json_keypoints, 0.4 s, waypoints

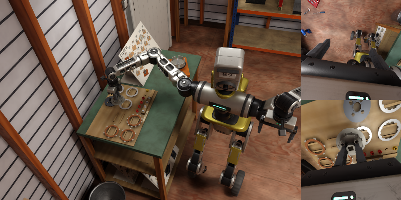R 143 -669 139, 0 0 -100, -99 -15 0, 23. L 283 287 466, 0 0 -100, 0 -100 0, 110. Base. Camera 1096 252 1527, -55 -38 -75, -47 88 -10
{"right": {"points": [142.8, -668.5, 258.5, 164.2, -665.3, 138.5, 121.6, -671.9, 138.5]}, "left": {"points": [283.1, 286.9, 586.0, 283.1, 222.1, 465.9, 283.1, 352.1, 466.1]}, "base": [0.0, 0.0, 0.000]}

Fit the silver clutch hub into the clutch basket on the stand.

{"right": {"points": [69.4, -602.8, 311.5, 79.0, -604.0, 191.5, 59.3, -600.1, 191.5]}, "left": {"points": [282.9, 287.3, 585.8, 283.0, 222.4, 465.7, 282.9, 352.4, 465.9]}}
